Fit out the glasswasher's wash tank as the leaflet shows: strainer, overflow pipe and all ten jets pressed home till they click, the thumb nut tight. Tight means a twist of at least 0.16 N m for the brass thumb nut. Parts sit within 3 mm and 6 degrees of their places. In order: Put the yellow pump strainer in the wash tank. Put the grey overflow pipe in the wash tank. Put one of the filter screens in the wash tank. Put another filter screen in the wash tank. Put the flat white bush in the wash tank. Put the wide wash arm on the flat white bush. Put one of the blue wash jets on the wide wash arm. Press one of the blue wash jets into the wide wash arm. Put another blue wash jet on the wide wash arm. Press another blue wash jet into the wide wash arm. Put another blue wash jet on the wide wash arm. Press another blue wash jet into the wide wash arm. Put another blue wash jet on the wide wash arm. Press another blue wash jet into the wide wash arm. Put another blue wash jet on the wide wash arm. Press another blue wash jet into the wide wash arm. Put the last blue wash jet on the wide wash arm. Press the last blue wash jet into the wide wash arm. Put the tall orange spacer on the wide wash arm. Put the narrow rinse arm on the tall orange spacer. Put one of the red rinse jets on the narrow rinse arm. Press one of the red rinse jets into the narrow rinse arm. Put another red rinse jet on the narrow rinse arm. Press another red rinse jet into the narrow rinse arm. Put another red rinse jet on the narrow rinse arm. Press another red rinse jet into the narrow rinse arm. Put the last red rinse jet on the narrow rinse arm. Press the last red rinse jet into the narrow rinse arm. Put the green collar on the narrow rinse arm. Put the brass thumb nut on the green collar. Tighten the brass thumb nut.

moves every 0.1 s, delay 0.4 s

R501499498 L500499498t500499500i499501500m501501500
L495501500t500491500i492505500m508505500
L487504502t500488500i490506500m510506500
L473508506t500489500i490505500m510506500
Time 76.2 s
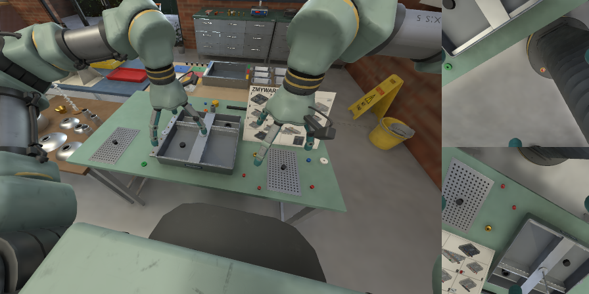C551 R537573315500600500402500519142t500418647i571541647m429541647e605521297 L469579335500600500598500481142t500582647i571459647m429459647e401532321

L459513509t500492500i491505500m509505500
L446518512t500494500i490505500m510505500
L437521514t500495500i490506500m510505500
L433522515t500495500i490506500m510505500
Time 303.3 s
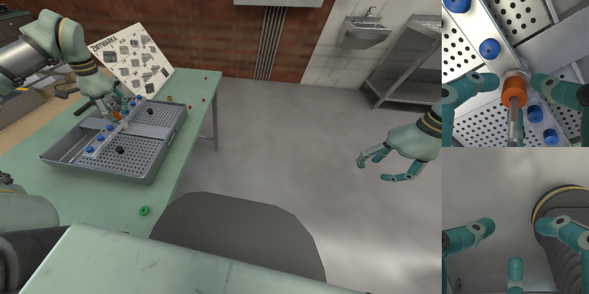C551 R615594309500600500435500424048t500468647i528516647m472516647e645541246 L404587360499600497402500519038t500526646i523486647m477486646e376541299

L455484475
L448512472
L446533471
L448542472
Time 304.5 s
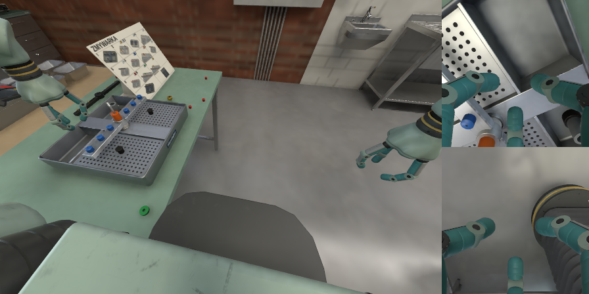C551 R615594309500600500435500424048t500468647i528516647m472516647e645541246 L374587345500600497402500519038t500526646i523486647m477486646e365546280

hold
hold
R500496499 L500495499
R500490499e500492502 L500490499e501490502
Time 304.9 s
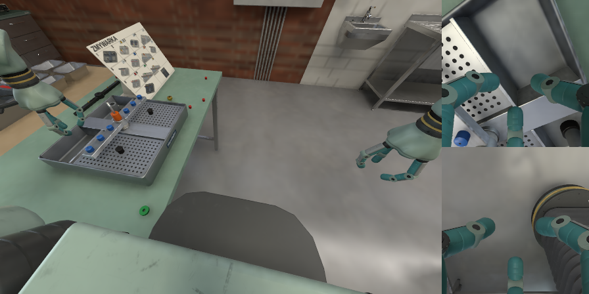C551 R615594309500600500435500424048t500468647i528516647m472516647e645541246 L373588344499600497402500519038t500526646i523486647m477486646e364547278

R500483499e500484502 L500482499e501482502
R501475499e500475501 L501475499e501473502
R501469499e500470501 L501468498e501469502
R501463498e499467501 L501462498e501467503
R500463499e499468502 L500462499e501467503
R500465499e499469502 L500465499e501468503
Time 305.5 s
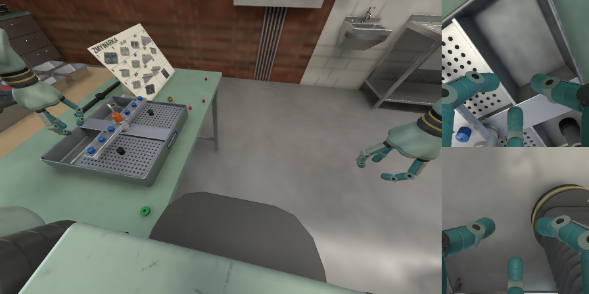C551 R615593309500600500435500424048t500468647i528516647m472516647e645541246 L373588344499600497402500519038t500526646i523486647m477486646e364547278

R500470499e499471502 L500469499e501470503
R500474499e500474502 L501473499e501473502
R500473499e500473502 L501472499e501473502
R500471499e500472502 L500471498e501471502
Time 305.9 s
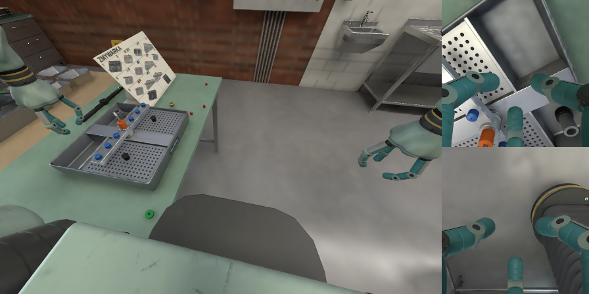C551 R615592309500600500435500424048t500468647i528516647m472516647e645540246 L373586344499600497402500519038t500526646i523486647m477486646e364546279

R501469498e500470501 L500468498e501469502
R501470498e500470501 L500469498e501469502
R501470498e500470501 L500470499e501469502
R500469499e500470502 L501469499e501469502
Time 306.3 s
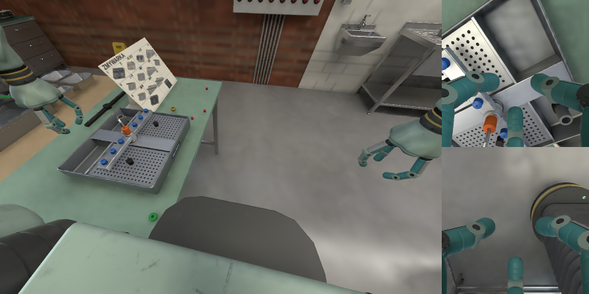C551 R615592310500600500435500424048t500468647i528516647m472516647e645540246 L373586344499600497402500519038t500526646i523486647m477486646e365546279

R500469499e500469502 L501468499e501468502
R500467499e500468502 L501466499e501467502
R500468499e500467502 L500467498e501466502
R501469499e500468502 L500468498e501467501
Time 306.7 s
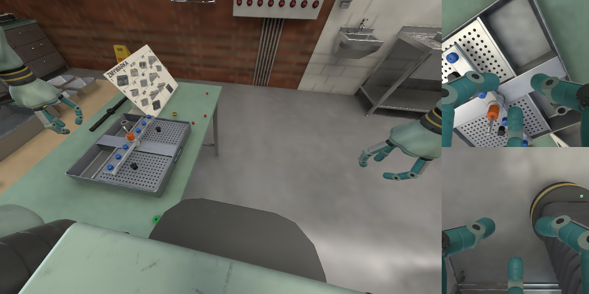C551 R615592309500600500435500424048t500468647i528516647m472516647e645541246 L373586344499600497402500519038t500526646i523486647m477486646e364547278

R501474499e500470501 L500473498e500469501
R501480498e500477501 L500480498e500476501
L500488499
hold
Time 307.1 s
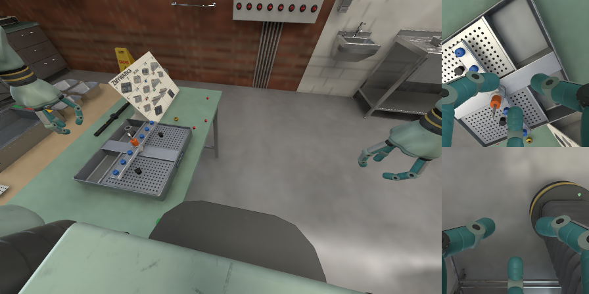C551 R615592309500600500435500424048t500468647i528516647m472516647e645540246 L373586344499600497402500519038t500526646i523486647m477486646e364546278

R500498499
hold
hold
L501497498
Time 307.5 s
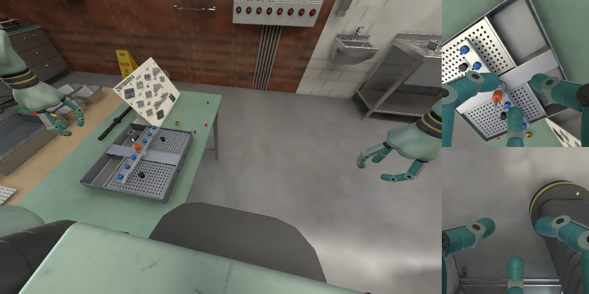C551 R615594309500600500434500424048t500468647i528516647m472516647e645541246 L373588344499600497402500519038t500526646i523486647m477486646e364547278

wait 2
B503500500
B508500500
B515501500
B521501500
B527501500
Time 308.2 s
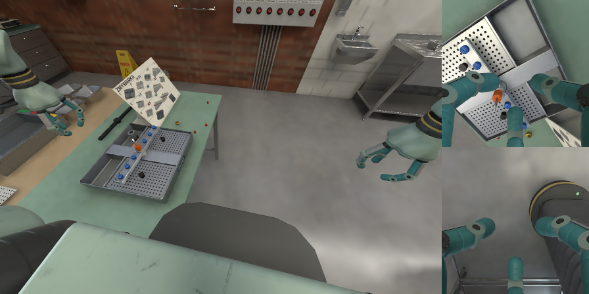C551 R615594309500600500434500424048t500468647i528516647m472516647e645541246 L373588344499600497402500519038t500526646i523486647m477486646e364547278

B533501500
B538502500
B543502500
B547502500
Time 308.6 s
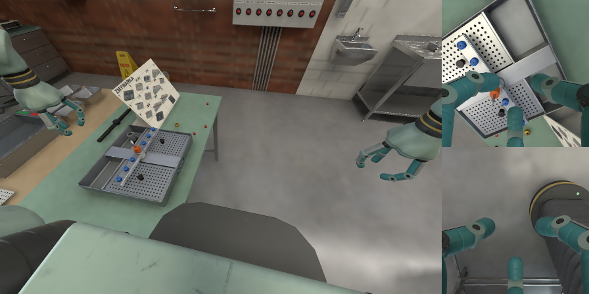C551 R615594310500600500435500424048t500468647i528516647m472516647e646541249 L373588345499600497402500519038t500526646i523486647m477486646e365546281

B552502500
B555502500
B558502500
B560502500
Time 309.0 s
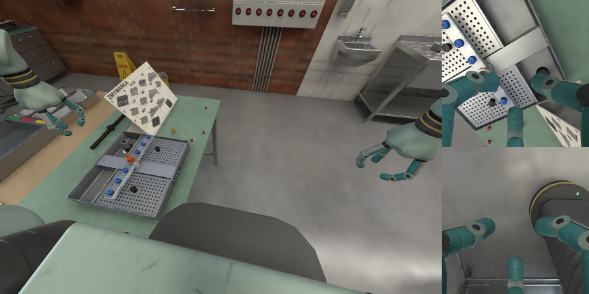C551 R615594310500600500435500424048t500468647i528516647m472516647e645541247 L373588344499600497402500519038t500526646i523486647m477486646e365547279

B562502501
B563503501
B563503500
B563503500
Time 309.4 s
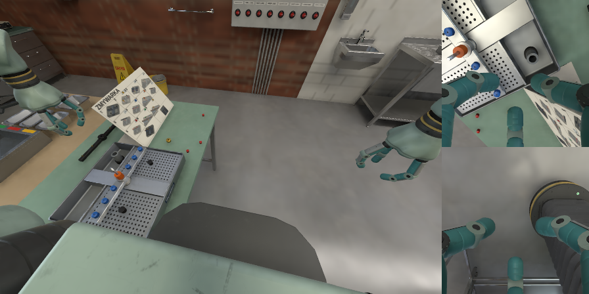C551 R615594310500600500434500424048t500468647i528516647m472516647e646541249 L373588344499600497402500519038t500526646i523486647m477486646e365547282

B562502500
B561502500
B558502500
B555502500
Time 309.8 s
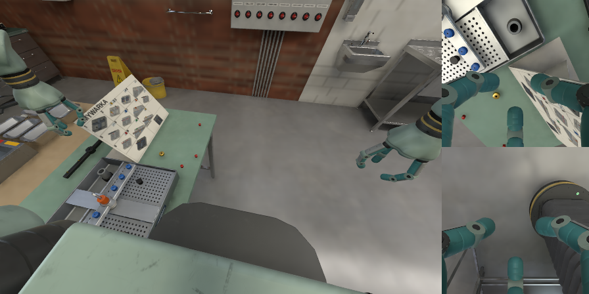C551 R615594309500600500434500424048t500468647i528516647m472516647e646541249 L373588344499600497402500519038t500526646i523486647m477486646e365547281

B551502500
B548502500
B543502500
B538502500
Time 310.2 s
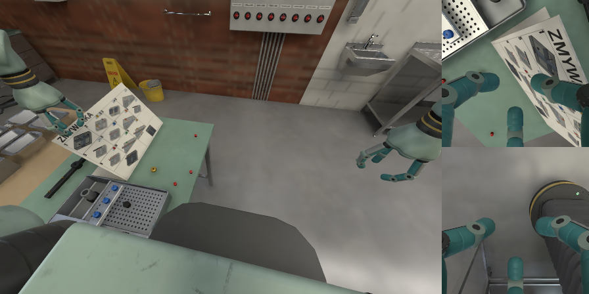C551 R615594309500600500435500424048t500468647i528516647m472516647e645541245 L373588344499600496402500519038t500526646i523486647m477486646e364547277

B533501500
B527501500
B521501500
B515501500
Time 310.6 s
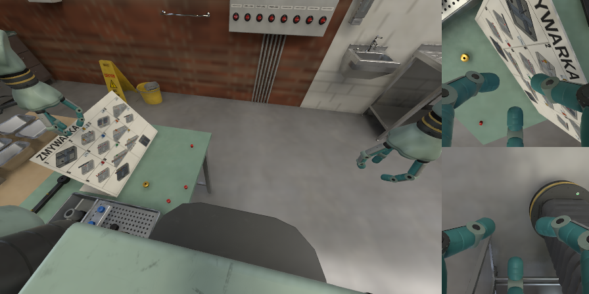C551 R615594309500600500435500424048t500468647i528516647m472516647e645541244 L373588343499600497402500519038t500526646i523486647m477486646e364547277

B509500500
hold
hold
hold
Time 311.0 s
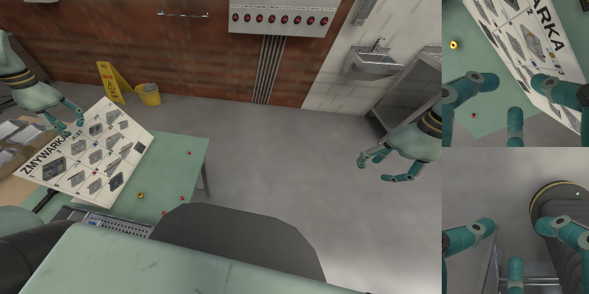C551 R615594309500600500435500424048t500468647i528516647m472516647e645541245 L373588343499600496402500519038t500526646i523486647m477486646e364547277

hold
hold
hold
hold
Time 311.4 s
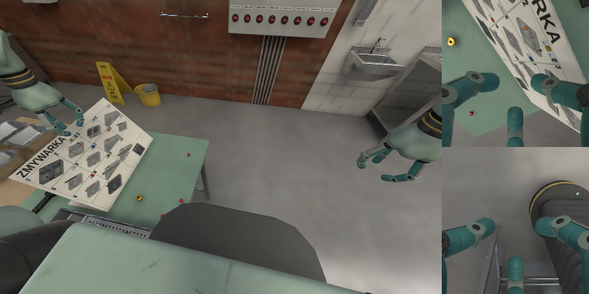C551 R615593309500600500434500424048t500468647i528516647m472516647e645541245 L373588343499600497402500519038t500526646i523486647m477486646e364547277

hold
hold
hold
hold
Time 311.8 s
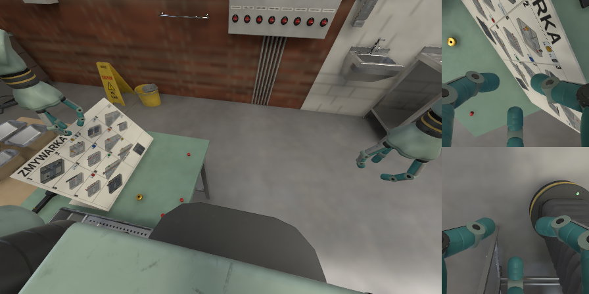C551 R615594309500600500435500424048t500468647i528516647m472516647e645541246 L373588344499600496402500519038t500526646i523486647m477486646e364547278

hold
Re500500502 Le501504504
hold
hold
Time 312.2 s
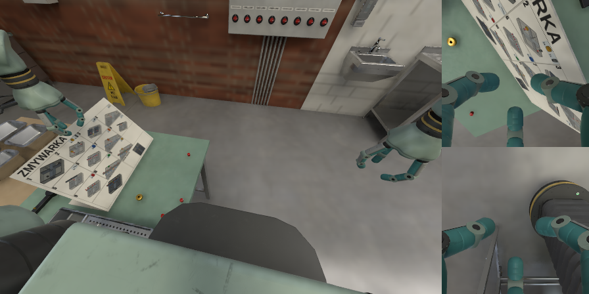C551 R615594309500600500435500424048t500468647i528516647m472516647e645541246 L373588344499600497402500519038t500526646i523486647m477486646e364547278

Re500500502 Le501506504
hold
hold
Re500500502 Le501506505
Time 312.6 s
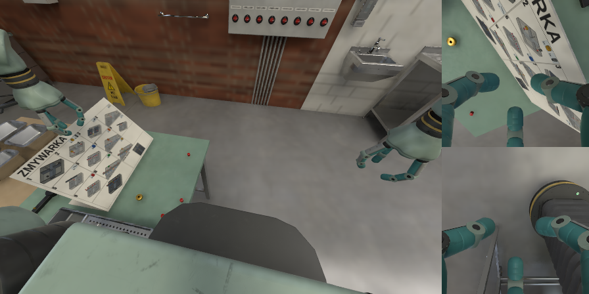C551 R615593309500600500434500424048t500468647i528516647m472516647e645540246 L373588344499600497402500519038t500526646i523486647m477486646e364547278

hold
hold
hold
Re501500502 Le502507505
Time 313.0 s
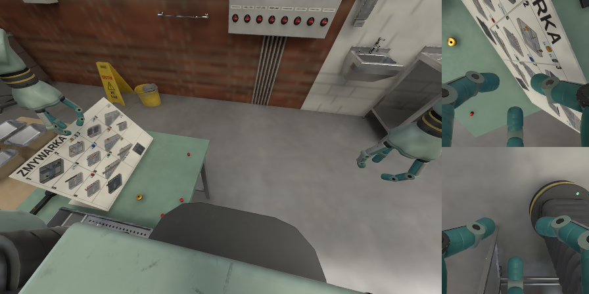C551 R615593309500600500435500424048t500468647i528516647m472516647e645540246 L373587344499600497402500519038t500526646i523486647m477486646e364548279

hold
hold
hold
hold
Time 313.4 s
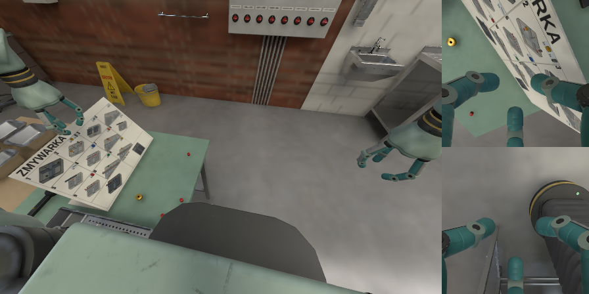C551 R615593309500600500435500424048t500468647i528516647m472516647e645540246 L373587344499600497402500519038t500526646i523486647m477486646e365549279

hold
hold
L492499495t500503500i502499500m498499500
L483500490t500511500i509495500m491495500
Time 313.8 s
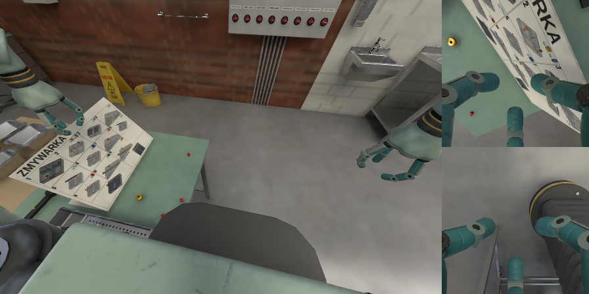C551 R615593309500600500435500424048t500468647i528516647m472516647e645540246 L373587344499600497402500519038t500526646i523486647m477486646e365551279

L467501483t500512500i510494500m490494500
L455502476501500500500
L444502471
L437503468502500501500
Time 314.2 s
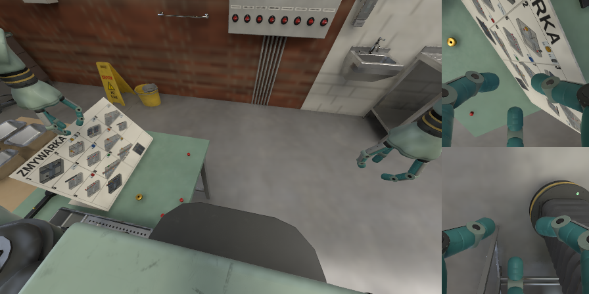C551 R615593309500600500434500424048t500468647i528516647m472516647e645540245 L370588343499600497402500519048t500533646i527484647m473484646e364551278

L434504466
L434508466502499501500
L441521470
L450537474
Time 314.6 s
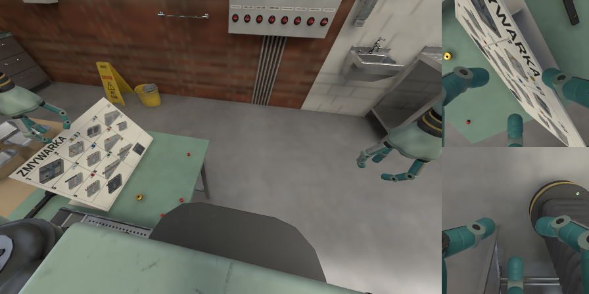C551 R615593309500600500435500424048t500468647i528516647m472516647e645540246 L356588336500600497402500519062t500539646i533481647m467480646e362550270

L459552479501500501500
L466561482
L471566484
L473567485
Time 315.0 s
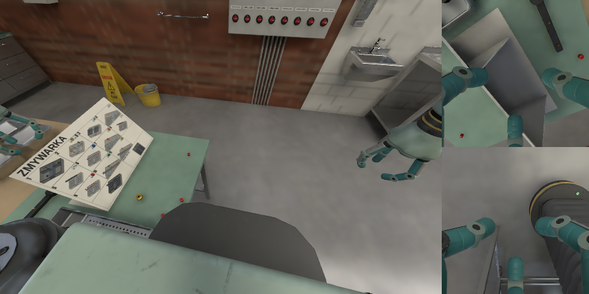C551 R615593310500600500435500424048t500468647i528516647m472516647e645540246 L338594327499600499402500519062t500539646i534480647m467480646e360549262

L473568485
L474568485
L474566486502500501500
L476562487
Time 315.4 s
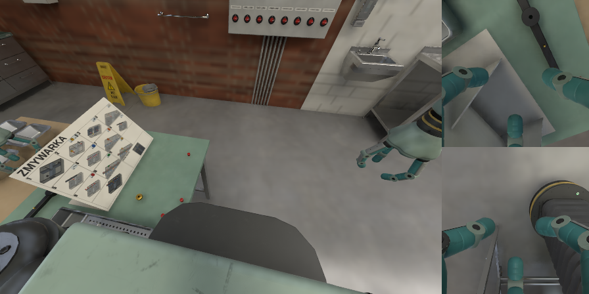C551 R615593310500600500435500424048t500468647i528516647m472516647e646540246 L328614322499600499402499519062t500539646i534480647m467480646e360550260

L478553488
L481544490
L486533492
L490523494
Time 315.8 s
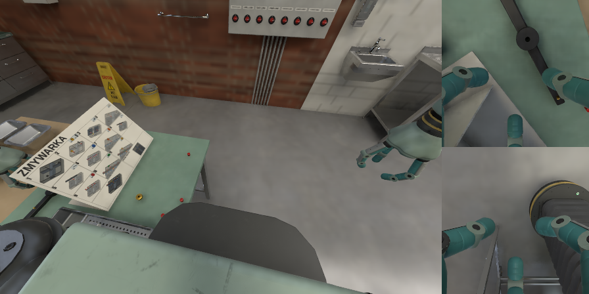C551 R615593310500600500435500424048t500468647i528516647m472516647e646540246 L320634318499600500402499519062t500539646i534480647m467480646e361553265

L495513496
hold
hold
L500499498
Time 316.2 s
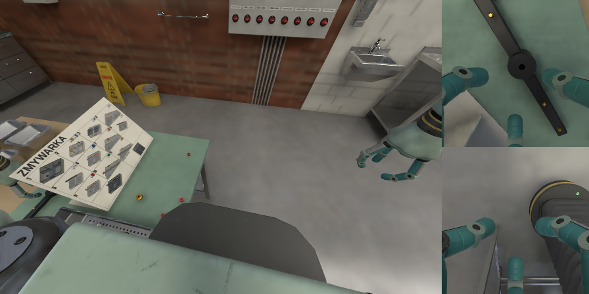C551 R615593310500600500435500424048t500468647i528516647m472516647e646540246 L315648316499600500402499519062t500539646i534480647m467480646e363558272

hold
hold
L500503500
L499508501501500501500
L499516502
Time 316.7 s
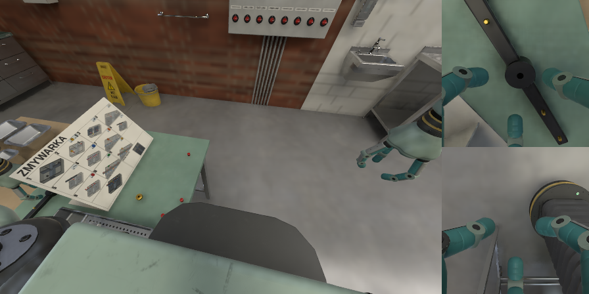C551 R615593310500600500434500424048t500468647i528516647m472516647e646540246 L314649315498600501402498519062t500539646i534480647m467480646e363559273

L499522501
L500523500
L501521499
L501515499
L501511499t500497500i496502500m503502500
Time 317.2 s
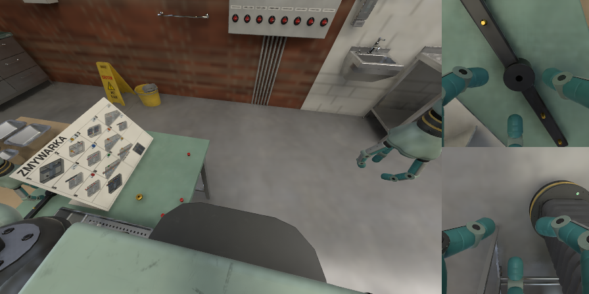C551 R615593310500600500435500424048t500468647i528516647m472516647e645540246 L313652316498600501402498519062t500539646i534480647m467480646e364562276

L501506499t500496500i496503500m504503500
L501504499i496503500
Lt500496500i496503500m504502500
Lt500496500i496502500m504502500
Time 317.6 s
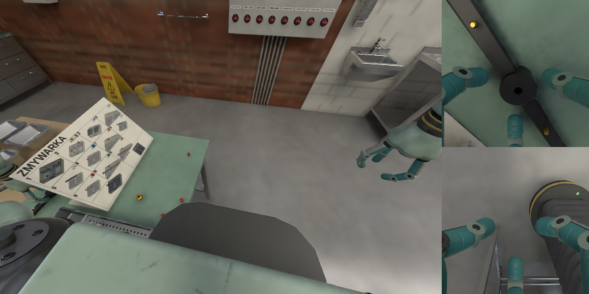C551 R615593309500600500435500424048t500468647i528516647m472516647e646540246 L314659316498600501402498519062t500539646i534480647m467480646e366567279

Li496502500m504502500
Lt500496500i496502500m504502500
Lt500496500i496502500m504502500
Li496502500m504502500
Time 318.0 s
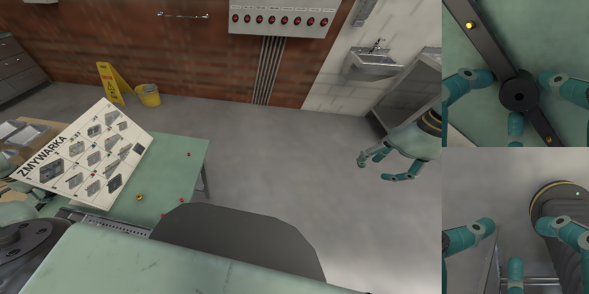C551 R615593309500600500435500424048t500468647i528516647m472516647e646540246 L314660316498600501402497519051t500534646i529484647m471483646e367569280

Lt500502500i496502500m504502500
Li500501500m504503500
Li501500500m504503500
Lm504503500
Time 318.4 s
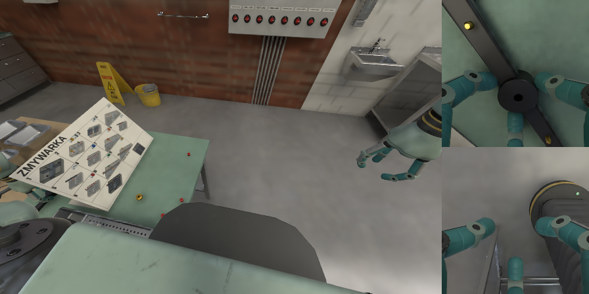C551 R615593309500600500435500424048t500468647i528516647m472516647e646540246 L313660316498600501402497519042t500530646i524486647m475485646e367569280

Lm504503500
Lt500496499i494503498m505503498
Lt500488496i483509492m514509492
Lt500480493i475514487m522513486
